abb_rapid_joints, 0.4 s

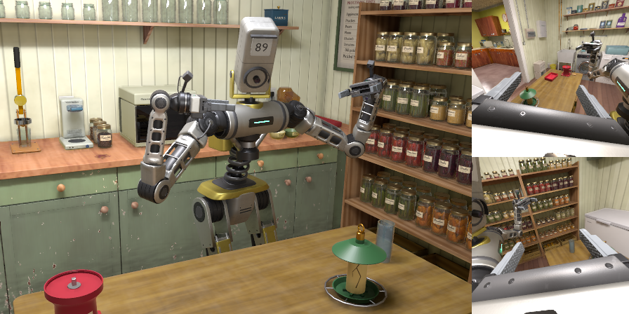R joints 19 48 56 133 -49 86 -5, 251 -260 489, 46 89 -7, 89 -45 5, 110. L joints 41 48 21 115 -56 83 -31, 350 237 513, 29 -95 -7, -93 -26 -27, 110. Torso joints 437. Base. Camera 1438 -1143 717, -76 59 -26, 61 79 2
T_ROB_R: MoveAbsJ [18.9,48.2,56.1,132.8,-49.5,86.4,-5.0], vmax, fine, tool0;
T_ROB_R: g_MoveTo 110.0;
T_ROB_L: MoveAbsJ [41.1,48.4,20.6,114.9,-56.1,83.2,-30.7], vmax, fine, tool0;
T_ROB_L: g_MoveTo 110.0;
Set_torso [436.6];
Set_base [0.0,0.0,0.0];

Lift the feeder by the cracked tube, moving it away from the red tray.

T_ROB_R: MoveAbsJ [18.8,48.1,56.5,132.7,-49.3,86.7,-4.9], vmax, fine, tool0;
T_ROB_L: MoveAbsJ [41.2,48.4,20.5,115.0,-56.2,83.1,-30.6], vmax, fine, tool0;
Set_base [14.9,0.6,3.5];
